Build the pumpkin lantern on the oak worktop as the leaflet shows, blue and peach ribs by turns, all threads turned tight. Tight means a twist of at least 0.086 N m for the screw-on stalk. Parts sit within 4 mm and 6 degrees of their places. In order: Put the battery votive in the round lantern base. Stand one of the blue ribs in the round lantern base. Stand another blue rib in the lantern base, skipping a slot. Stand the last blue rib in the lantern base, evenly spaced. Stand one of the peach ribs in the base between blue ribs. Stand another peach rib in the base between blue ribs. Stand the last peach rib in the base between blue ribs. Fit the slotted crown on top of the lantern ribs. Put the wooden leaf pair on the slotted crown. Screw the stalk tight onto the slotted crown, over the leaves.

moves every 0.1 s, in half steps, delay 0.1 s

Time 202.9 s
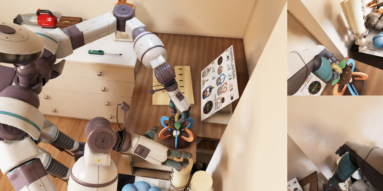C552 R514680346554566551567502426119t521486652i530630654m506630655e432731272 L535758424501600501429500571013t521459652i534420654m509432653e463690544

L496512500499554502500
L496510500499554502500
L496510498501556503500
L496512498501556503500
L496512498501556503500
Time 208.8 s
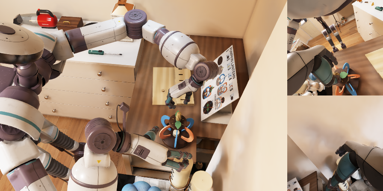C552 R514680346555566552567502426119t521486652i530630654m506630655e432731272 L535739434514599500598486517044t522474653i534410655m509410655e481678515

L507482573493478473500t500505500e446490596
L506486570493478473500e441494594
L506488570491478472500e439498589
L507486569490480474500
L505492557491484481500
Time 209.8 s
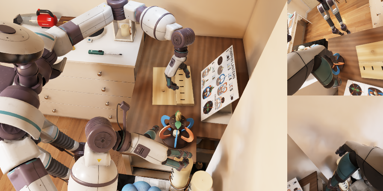C552 R514679346555566551567502426119t521486652i530630654m506630655e432731272 L540732463549587499577457546060t521482653i534402655m509402655e458676550

hold
hold
hold
L500500500
hold
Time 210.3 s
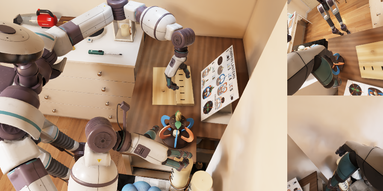C552 R514679346555566551567502426119t521486652i530630654m506630655e432731272 L540733463549587499577457546060t521482653i534402655m509402655e458676550

hold
hold
hold
hold
hold
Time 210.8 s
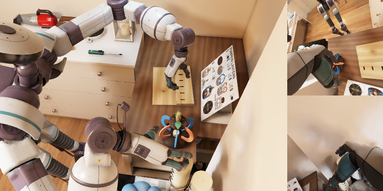C552 R514679346555566551567502426119t521486652i530630654m506630655e432731272 L540733463549587499578457546060t521482653i534402655m509402655e458676550

hold
hold
hold
hold
hold
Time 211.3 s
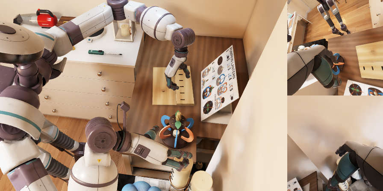C552 R514679346555566551567502426119t521486652i530630654m506630655e432731272 L540733463549587499578457546060t521482653i534402655m509402655e458676550

done
